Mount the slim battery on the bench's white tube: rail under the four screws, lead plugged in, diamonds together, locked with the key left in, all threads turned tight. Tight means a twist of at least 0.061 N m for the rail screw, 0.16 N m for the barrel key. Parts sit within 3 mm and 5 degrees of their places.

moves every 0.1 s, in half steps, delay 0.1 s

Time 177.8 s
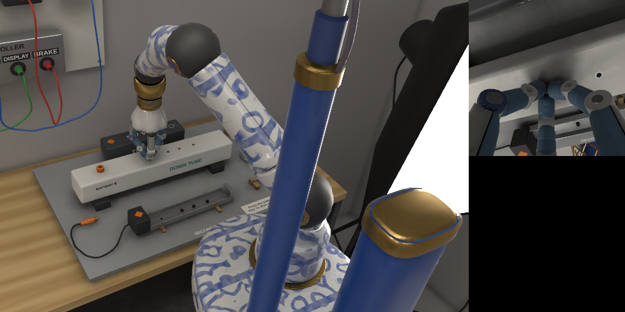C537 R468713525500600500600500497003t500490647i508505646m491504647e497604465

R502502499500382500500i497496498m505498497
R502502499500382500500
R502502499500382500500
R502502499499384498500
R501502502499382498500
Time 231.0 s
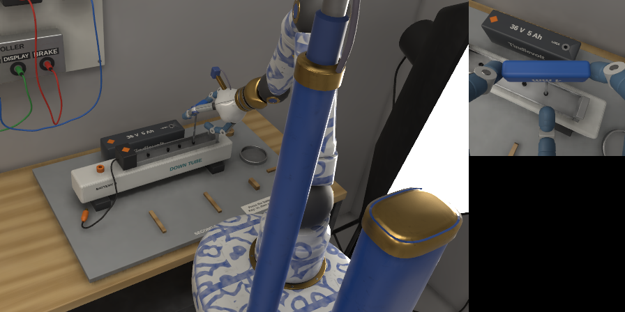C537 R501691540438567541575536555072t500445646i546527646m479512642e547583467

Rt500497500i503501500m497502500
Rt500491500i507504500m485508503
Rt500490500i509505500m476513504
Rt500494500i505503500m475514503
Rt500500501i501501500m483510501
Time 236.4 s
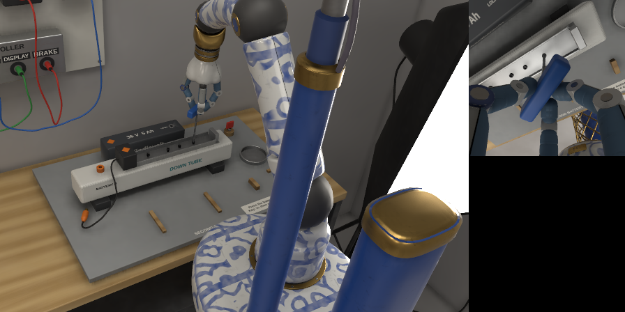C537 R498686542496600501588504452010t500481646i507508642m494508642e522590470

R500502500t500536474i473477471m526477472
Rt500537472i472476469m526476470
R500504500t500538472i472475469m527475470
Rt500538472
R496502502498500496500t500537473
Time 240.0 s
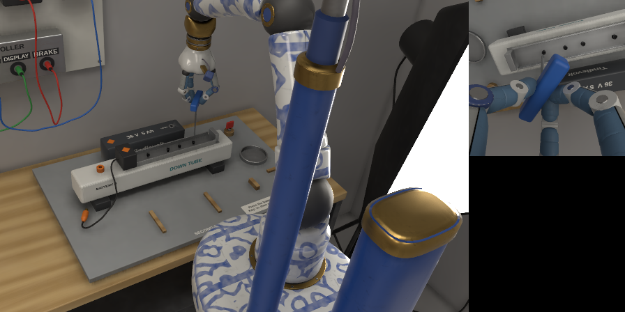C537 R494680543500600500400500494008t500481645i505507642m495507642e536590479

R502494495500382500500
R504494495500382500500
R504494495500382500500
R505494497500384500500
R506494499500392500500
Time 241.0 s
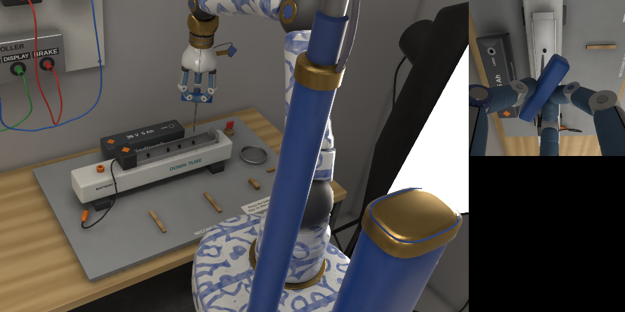C537 R496678542500600500503500400008t500481645i505507642m495507642e543590480

R501522502496498500500
R500528500
R501524497
R501518497
R500514500t500540467i481471476m517472478
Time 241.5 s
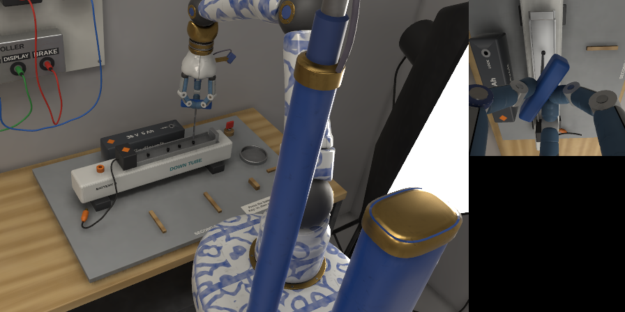C537 R496683542500600498503498400008t500481645i505507642m495507642e543592483

R500510500
R500508500
R500506500
hold
hold
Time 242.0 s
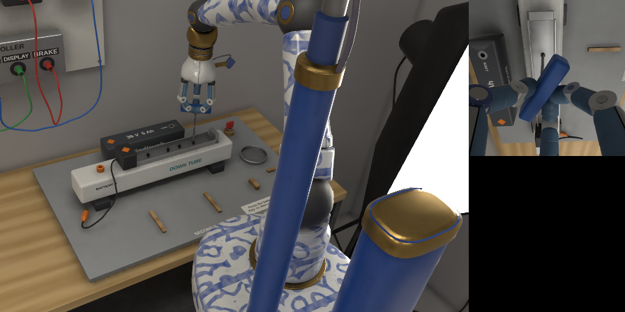C537 R496686542500600498503498400009t500481645i505507642m495507642e543593484

R498500501500550500500
R496500502500600500500
R495500503500616500500
R495500503500618500500
R496500505500616500500
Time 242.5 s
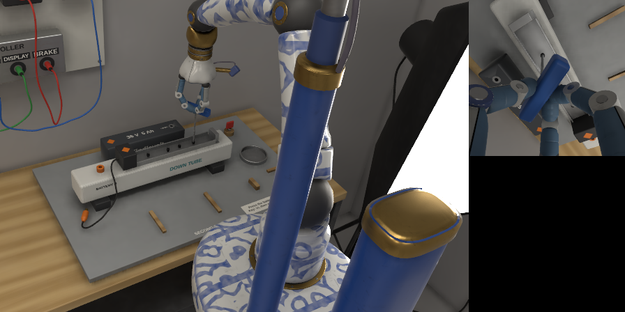C537 R495686542498600498437498422009t500481645i505507642m495507642e539592482

R498500505500616500500
R498500505500616500500
R500500504500618500500
R501500506500618500500
R503500505500616500500
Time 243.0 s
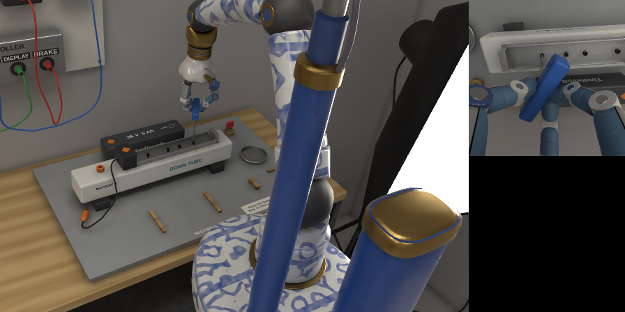C537 R494686543498600500401498511009t500481645i505507642m495507642e534591479

R503500505499616498500
R504500503499618498500
R505500502500618500500
R507500501500618500500
R506500499500616500500
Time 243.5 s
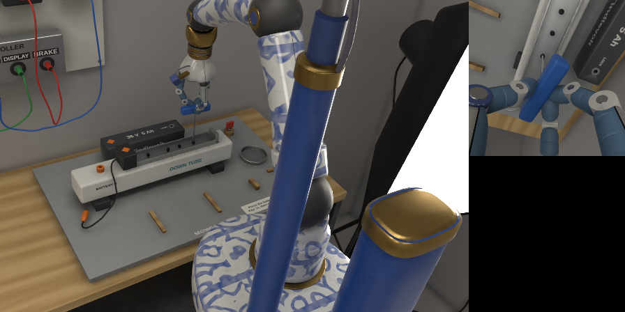C537 R495686545500600502478498597009t500481645i505507642m495507642e528591476

R506500499500616500500
R505500497500618500500
R504500495500618500500
R502500495500616500500
R502500495500616500500
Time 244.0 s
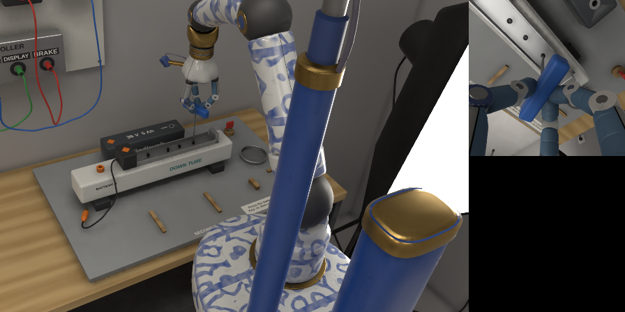C537 R497686544502600501578498563009t500481645i505507642m495507642e523592474

R502500495500616500500
R501500493500616500500
R499500494500618500500
R498500496501610502500
R498498496501566502500
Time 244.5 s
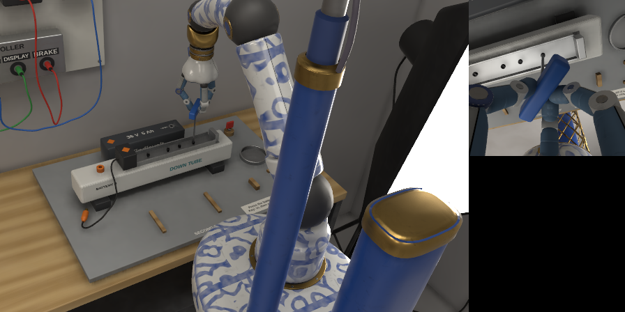C537 R497686543502600499591498458009t500481645i505507642m495507642e517593471

R499496498500522500500
R500492500
R501488502500492500500
R501488502500450500500
R502494504500406500500
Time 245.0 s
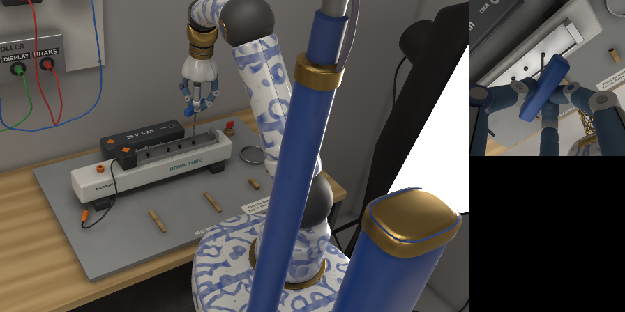C537 R497685542502600498585498447008t500481645i505507642m495507642e517593471

R501494506501388502500
R501492506499384503500
R500494504500382500500
R498494505500382500500
R496494505500384500500
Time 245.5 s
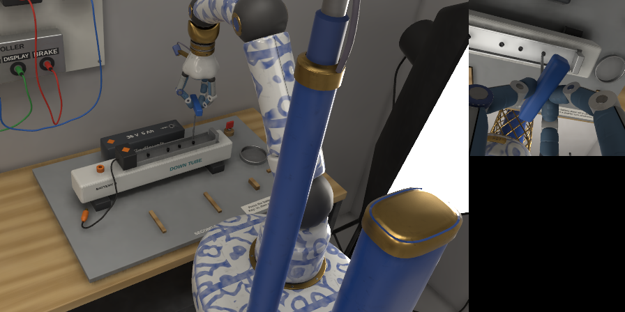C537 R497683544501600500592498540008t500481645i505507642m495507642e523591472

R496494505500384500500
R495494503500384500500
R496494502500382500500
R496494500500382500500
R495494498498382501500
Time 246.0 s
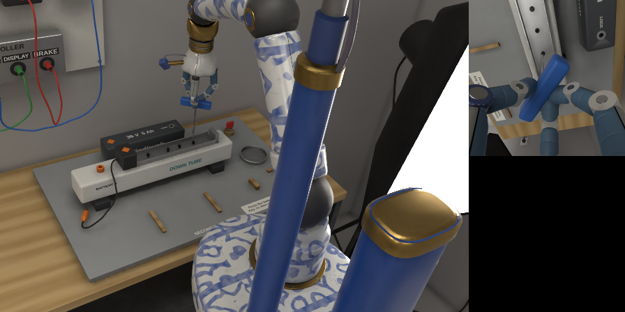C537 R496682545500600502505498600008t500481645i505507642m495507642e528590475

R495494498500384500500
R496494497500384500500
R497494495500382500500
R497494495500382500500
R499494494500384500500
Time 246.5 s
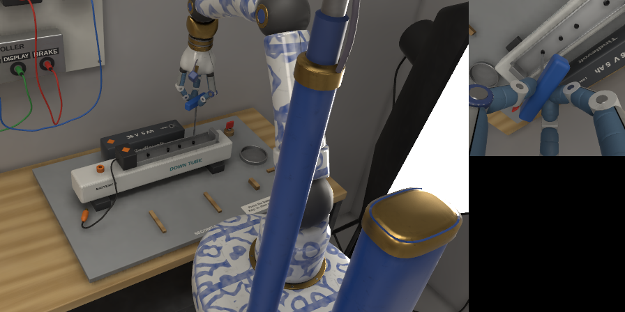C537 R494680544498600501412498547008t500481645i505507642m495507642e533590477

R499494494500384500500
R502494495500382500500
R502494495500382500500
R503494494500382500500
R504494495500382500500
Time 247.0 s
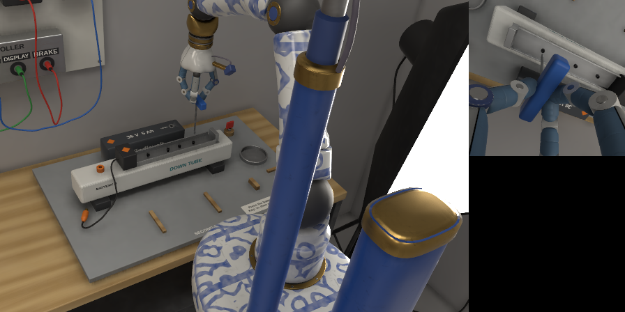C537 R494679542498600499426498433008t500481645i505507642m495507642e539590479

R505494497500384500500
R506494499500392500500
R504496500500432500500
hold
hold
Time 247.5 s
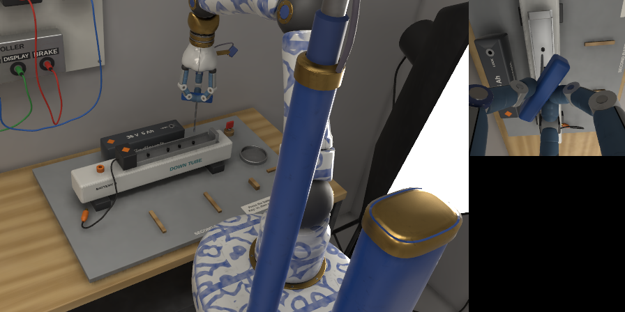C537 R496677542500600498503498400008t500481645i505507642m495507642e542590480

R500500500500500500500
hold
hold
R500512500
R500526500497500499500
R500530500
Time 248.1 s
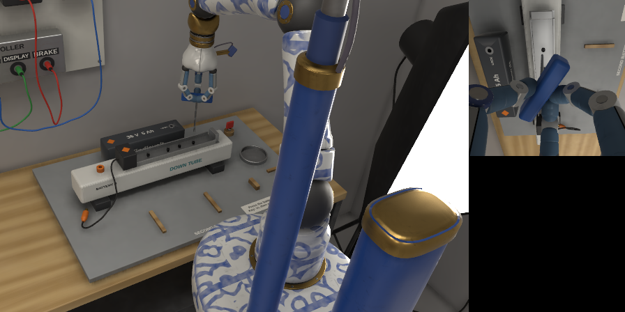C537 R496678542500600498503498400008t500481645i505507642m495507642e542591481

R500526500
R499520498
R499514498
R500510500
R501508502
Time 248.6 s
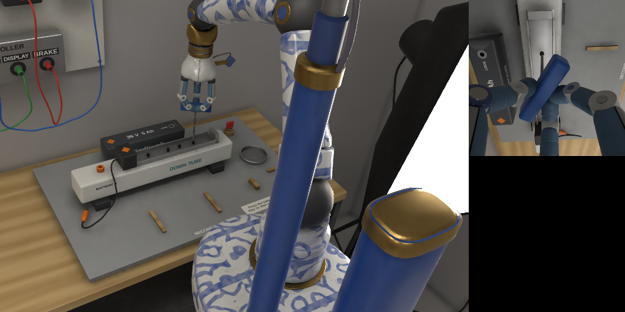C537 R496685542500600496503496400008t500481645i505507642m495507642e541592484

R502506499
R502502499
hold
hold
R498502501500548500500
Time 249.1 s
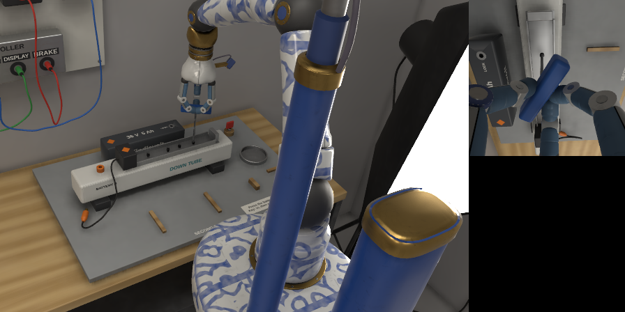C537 R496686542500600497503497400008t500481645i505507642m495507642e541593484

R494502501500598500500
R494502501500616500500
R495502503500620500500
R497502504500620500500
R498502505500618500500
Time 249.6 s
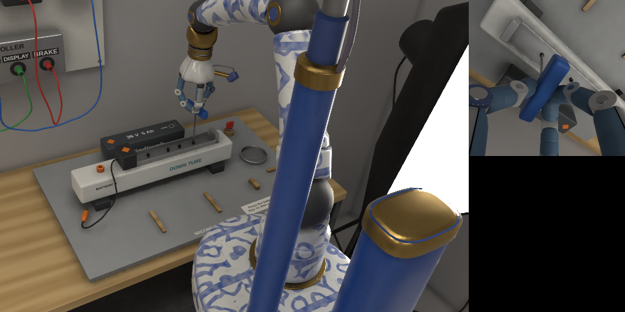C537 R494686542498600498422497437008t500481645i505507642m495507642e538592481

R499502507500620500500
R499502507500618500500
R501502506500618500500
R502502504500620500500
R504502503500620500500
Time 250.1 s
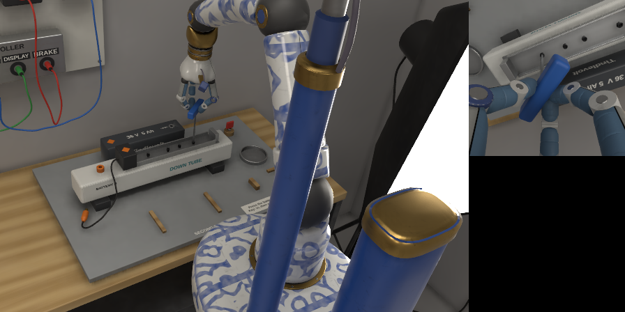C537 R494686544497600501409497542008t500481645i505507642m495507642e532591478

R505502504500618500500
R506502503500618500500
R505502502500620500500
R506502499500618500500
R506502499500618500500
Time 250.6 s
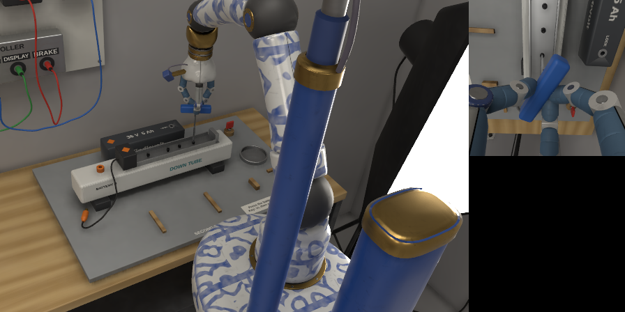C537 R496686545500600503499497600008t500481645i505507642m495507642e527591475

R505502497500620500500
R504502495500618500500e471506489
R504502495500618500500
R502502495500618500500
R502502495500620500500
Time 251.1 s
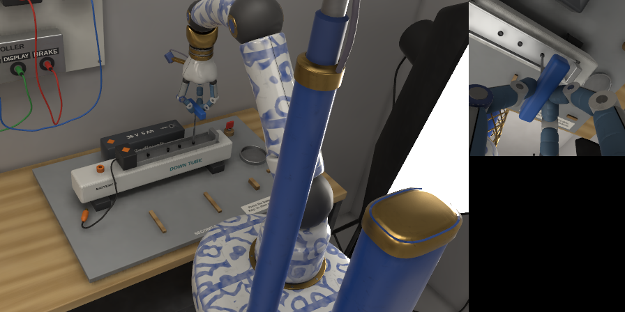C537 R497686544503600500594497535008t500481645i505507642m495507642e519593472

R499502494500620500500
R499502494500618500500
R499500494500610500500
R498498496500568500500
R499496498500524500500
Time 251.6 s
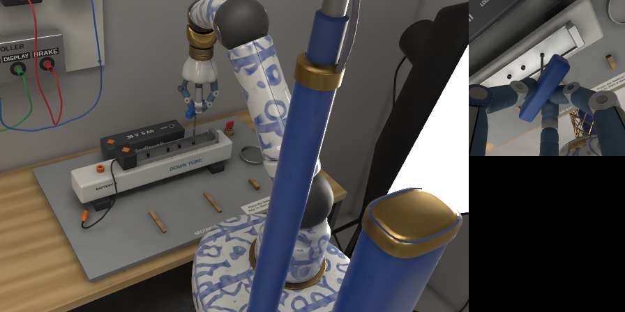C537 R497686542502600498583497445008t500481645i505507642m495507642e514594470

R500492500
R500488500500492500500
R501488502500450500500
R502494504500404500500
R503494505500386500500
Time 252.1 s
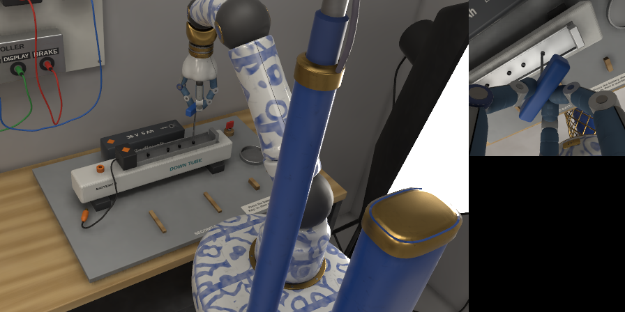C537 R497684543503600499597497475008t500481645i505507642m495507642e516593470

R501494506500384500500
R499494507500384500500
R498494505498384501500
R497494504498382501500
R496494505500382500500
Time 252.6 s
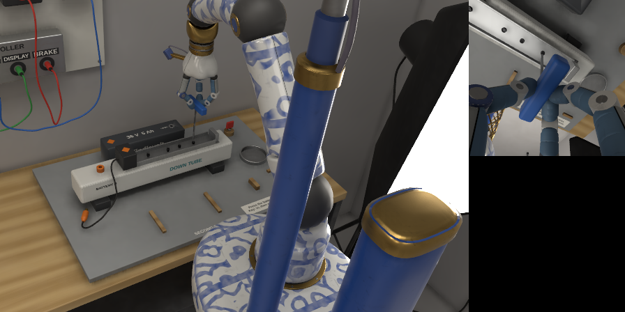C537 R497683544502600501565498576008t500481645i505507642m495507642e523591473

R495494503500384500500
R494494501500384500500
R496494500500382500500
R495494498498382501500
R494494497498382501500
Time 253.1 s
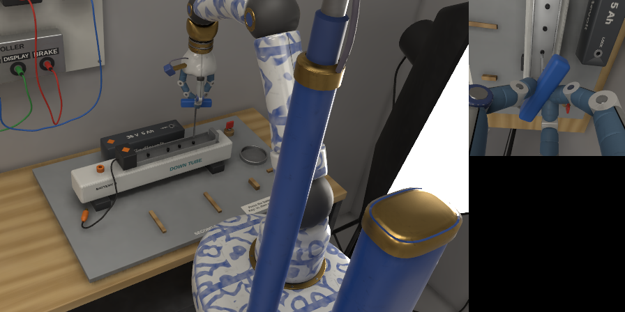C537 R495681545499600502460497592008t500481645i505507642m495507642e529590474

R495494496500384500500
R497494495500384500500
R497494495500384500500
R500494496500382500500
R502494495498382501500
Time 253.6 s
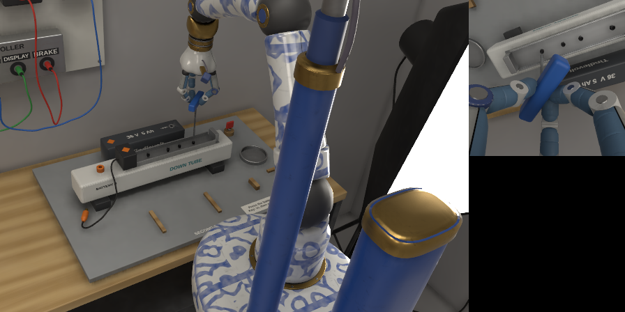C537 R494680543497600500400497504008t500481645i505507642m495507642e534590476

R502494495498384501500
R502494495500384500500
R504494495500382500500
R504494495500382500500
R505494497500384500500
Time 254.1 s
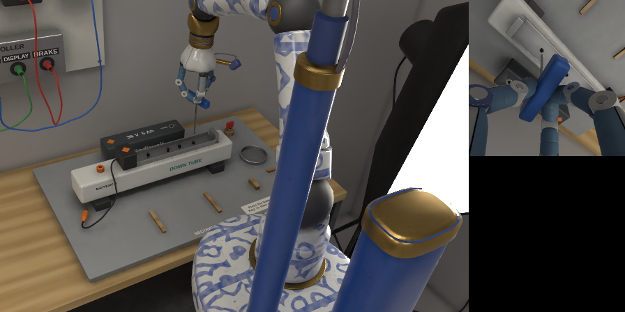C537 R495678542498600497443496418008t500481645i505507642m495507642e538590479

R505494497500390500500
R503496501500432500500
R501498502500478500500
R500500500
R501500497500500500500
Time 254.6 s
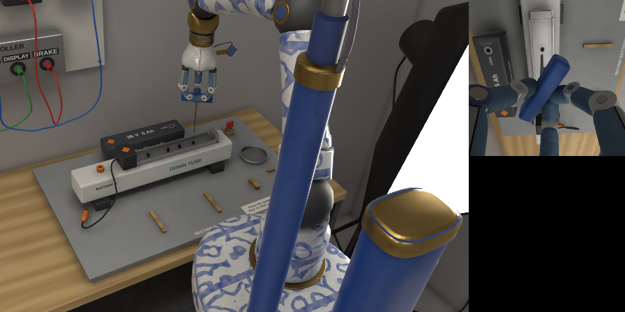C537 R496678542500600496503496400008t500481645i505507642m495507642e541591480

hold
R500502500
R501512502
R501522502498500501500
R500528500
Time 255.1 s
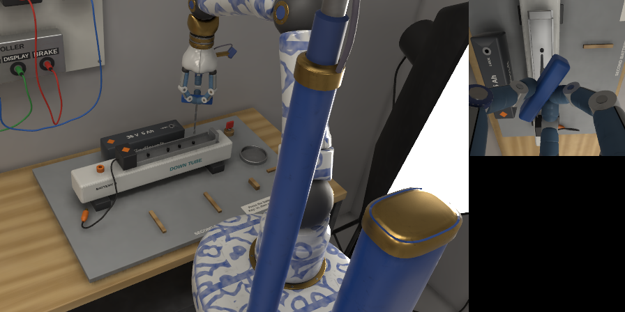C537 R496679542500600496503496400008t500481645i505507642m495507642e540591481

R500528500
R500520500
R500512500
R500510500
R500510500
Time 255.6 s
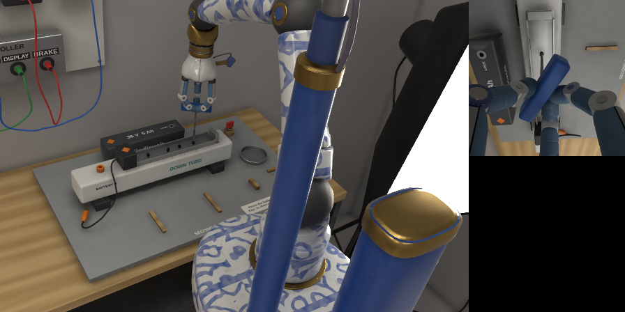C537 R496686542500600496503496400008t500481645i505507642m495507642e540592483

R500506500
hold
hold
R497500499500548500500
R496500500500598500500
R495500503500616500500
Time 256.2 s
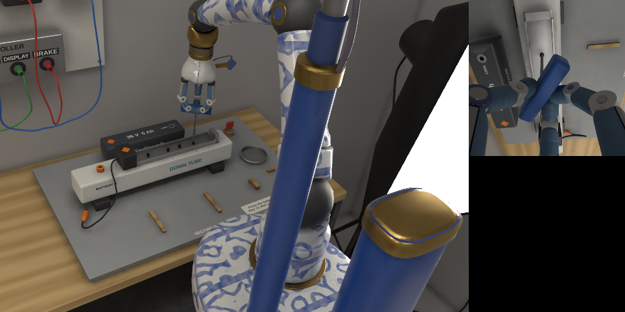C537 R495686542499600496478496403008t500481645i505507642m495507642e539592482

R495500503500618500500
R497500504500616500500
R497500504500616500500
R498500505500618500500e473498485
R500500504500618500500
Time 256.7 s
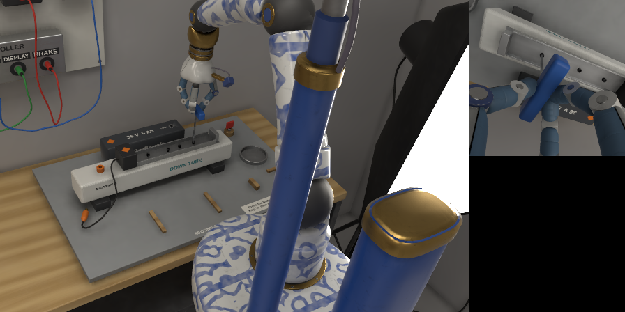C537 R494686543496600499403496477008t500481645i505507642m495507642e533591478

R500502504500616500500
R503500505500616500500
R503500505500618500500
R505502504500618500500
R505500502500618500500
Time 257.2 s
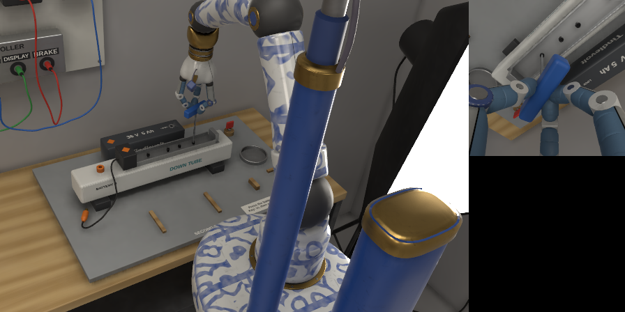C537 R495686544498600503437496578008t500481645i505507642m495507642e527591475

R505500502500616500500
R504502500500616500500
R506502499500618500500
R505500497500618500500
R504500495500618500500
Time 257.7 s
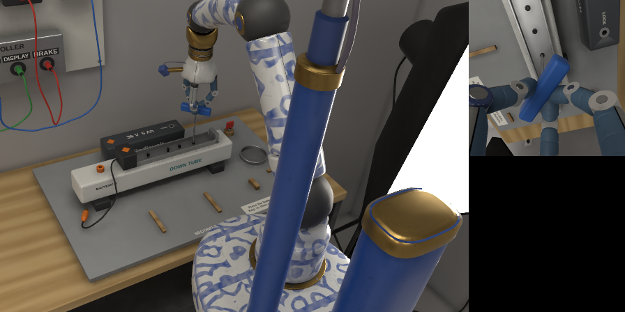C537 R497686545502600503542497591008t500481645i505507642m495507642e521592473

R503502496500618500500
R503502496500616500500
R502502495500616500500
R500502496500618500500
R499502494500618500500
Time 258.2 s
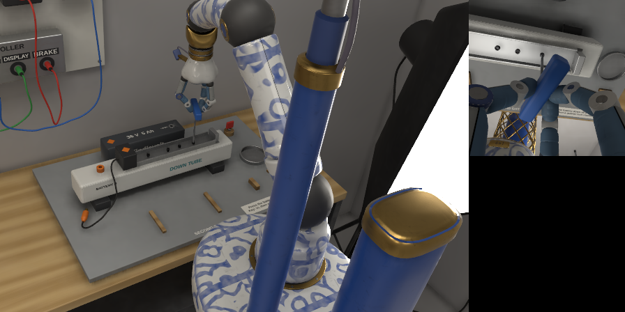C537 R497687543503600500599497513009t500481645i505507642m495507642e516593471

R497500495500608500500
R498498496500568500500
R500496500500524500500
R501492502
R501490502500492500500
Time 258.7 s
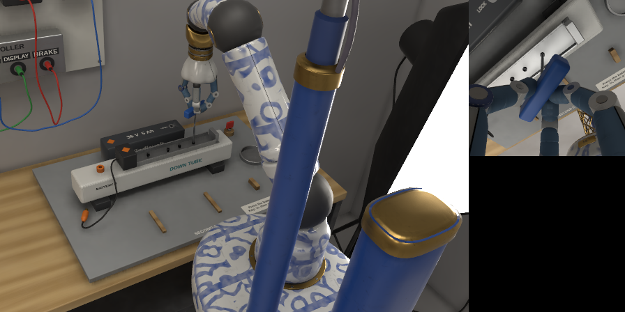C537 R497686542503600497581496441009t500481645i505507642m495507642e512595470

R501492502500450500500
R502496504500406500500
R503498505500386500500
R502500504500382500500
R500500504500382500500
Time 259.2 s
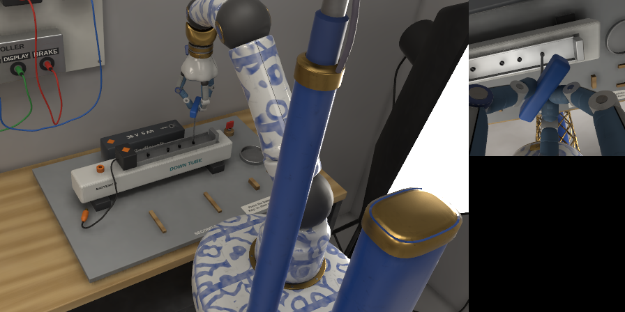C537 R497685543504600499600496497009t500481645i505507642m495507642e516594471

R498500505500384500500
R496498505498384501500
R495498503498384501500
R495500503500384500500
R496500502501384502500
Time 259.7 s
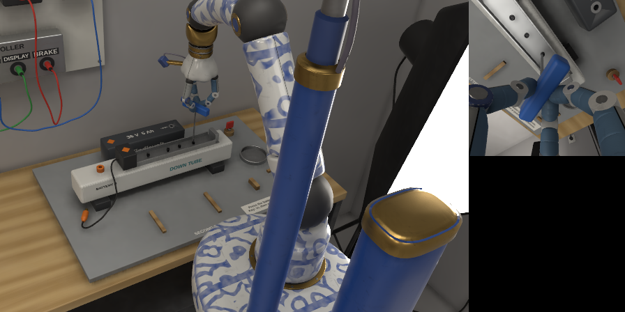C537 R496685545502600503537497593008t500481645i505507642m495507642e524591473

R496500500501382502500
R495500498500382500500
R494500497500384500500t500537474i469478463m531478463
R496498497500382500500e514500508
R498498496500382500500
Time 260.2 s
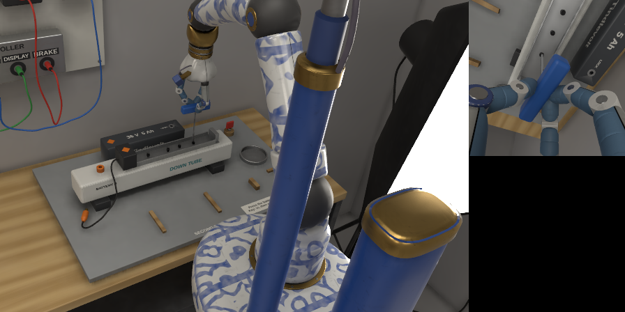C537 R495685544497600503432496573009t500482645i505508642m495508642e529590475

R497500495500382500500i469477464m531477465
R499500494500384500500
R502500495500384500500
R502500495499384498500
R502500495500382500500
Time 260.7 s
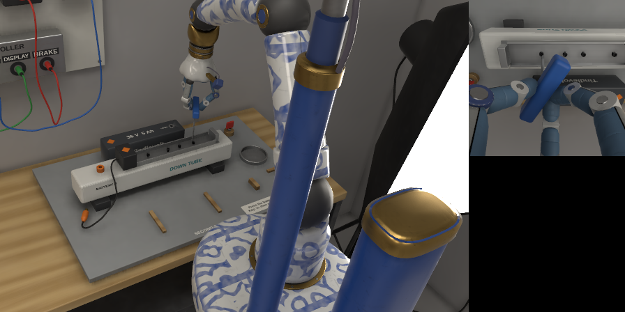C537 R494685543496600499404496471009t500482645i505508642m495508642e534591479

R503498496500382500500
R505498497500384500500
R505500497500384500500
R505500497500390500500
R504502498500432500500
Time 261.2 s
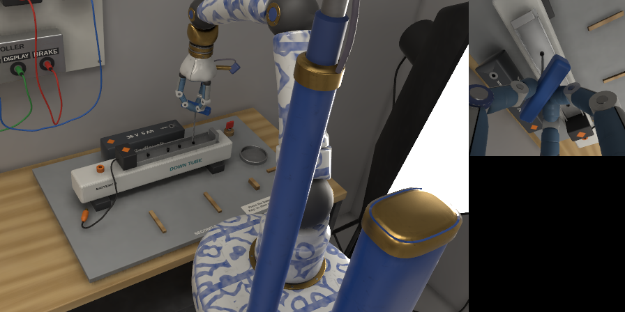C537 R495685542499600496484496401009t500482645i505508642m495508642e539592482

R500504500
R500506500500496500500
R500508500
hold
hold
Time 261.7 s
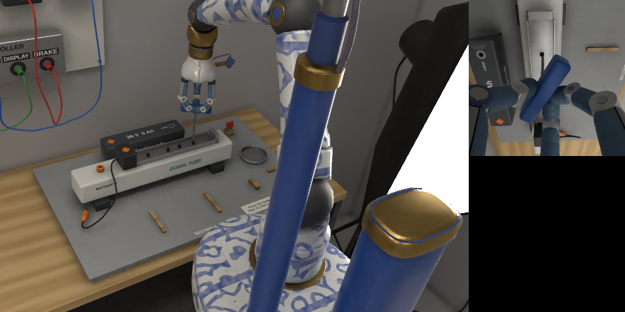C537 R496686542500600496504496400009t500482645i505508642m495508642e539592483

R500500500
R500494500
R500486500
R500478500
R500476500
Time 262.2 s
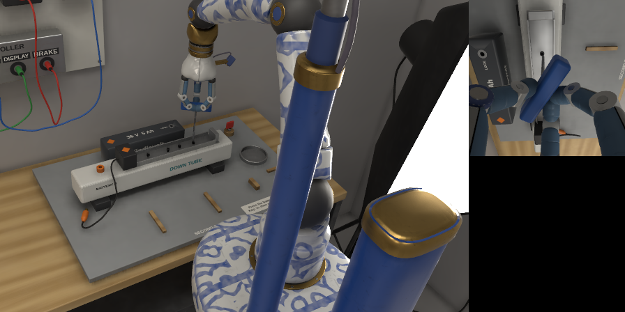C537 R496683542500600496504496400009t500482645i505508642m495508642e539592482

R500478500
R500478500
R502478499
R500486500
hold
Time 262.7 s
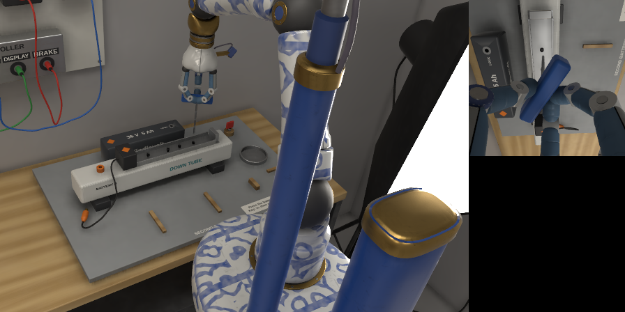C537 R496678542500600496504496400009t500482645i505508642m495508642e540591480

hold
hold
R501512497502500499500
R499524498504502498500
R500528500
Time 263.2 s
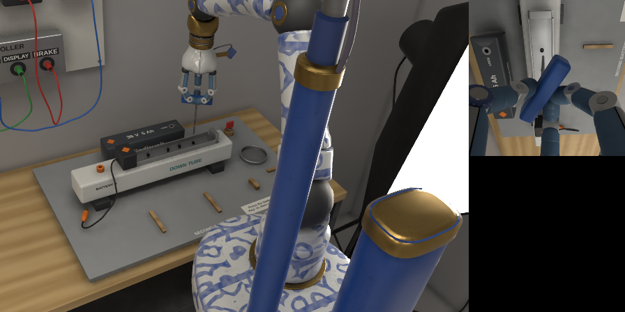C537 R496680542500600497504497400009t500482645i505508642m495508642e540591480

R501526502
R501520502
R500514500
R500510500
R500510500
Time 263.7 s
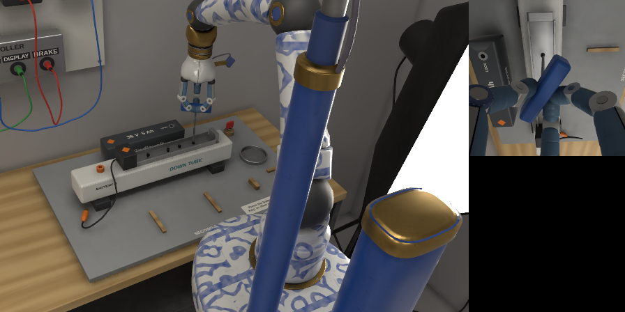C537 R496686542501600497503497400009t500482645i505508642m495508642e539592482

hold
hold
R498500501500548500500
R496500502500598500500
R495500503500616500500
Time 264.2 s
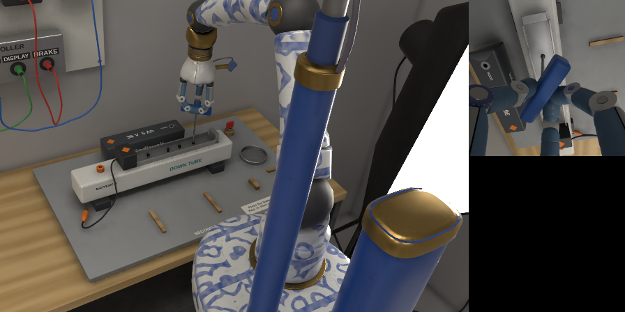C537 R495687542500600497467497406009t500482645i505508642m495508642e537592482

R496500502500618500500
R496500502500618500500
R497500504500616500500
R498500505500618500500
R500500504500618500500
